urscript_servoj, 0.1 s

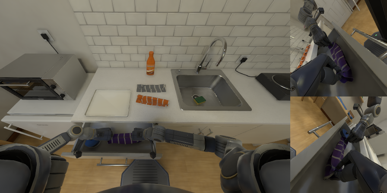R joints 48 37 -122 98 30 -37 -19, 303 50 827, 23 4 -97, 1 100 4, 0, tips 13 36 125, 17 50 125, 7 45 63, -10 43 56, -22 42 51. L joints 96 64 -132 96 105 -41 -109, 304 246 828, 23 -5 -97, 1 100 -5, 0, tips 10 -39 124, 18 -49 125, 6 -45 63, -10 -43 56, -22 -42 51. Torso joints 685. Base. Head 0 52. Camera 108 1 1540, 62 0 -78, 0 -100 0
servoj([0.8358, 0.6391, -2.1377, 1.7167, 0.5232, -0.6477, -0.3381]) # right
rq_move(255) # right
set_thumb([0.013, 0.036, 0.125]) # right
set_index([0.017, 0.050, 0.125]) # right
set_middle([0.007, 0.045, 0.063]) # right
set_ring([-0.010, 0.043, 0.056]) # right
set_little([-0.022, 0.042, 0.051]) # right
servoj([1.6674, 1.1096, -2.3088, 1.6772, 1.8366, -0.7133, -1.8998]) # left
rq_move(255) # left
set_thumb([0.010, -0.039, 0.124]) # left
set_index([0.018, -0.049, 0.125]) # left
set_middle([0.006, -0.045, 0.063]) # left
set_ring([-0.010, -0.043, 0.056]) # left
set_little([-0.022, -0.042, 0.051]) # left
set_torso([0.685])
set_base([0.000, 0.000, 0.0000])
set_head([-0.0012, 0.8996])

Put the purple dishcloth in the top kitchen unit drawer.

servoj([0.8325, 0.6402, -2.1360, 1.7104, 0.5272, -0.6435, -0.3411]) # right
set_thumb([0.017, 0.064, 0.113]) # right
set_index([0.022, 0.024, 0.112]) # right
set_middle([0.007, 0.045, 0.062]) # right
set_little([-0.021, 0.041, 0.051]) # right
servoj([1.6601, 1.1015, -2.3062, 1.6657, 1.8354, -0.7130, -1.9009]) # left
rq_move(254) # left
set_thumb([0.018, -0.066, 0.113]) # left
set_index([0.022, -0.023, 0.111]) # left
set_ring([-0.010, -0.043, 0.055]) # left
set_little([-0.021, -0.042, 0.051]) # left
set_base([0.000, 0.000, -0.0002])
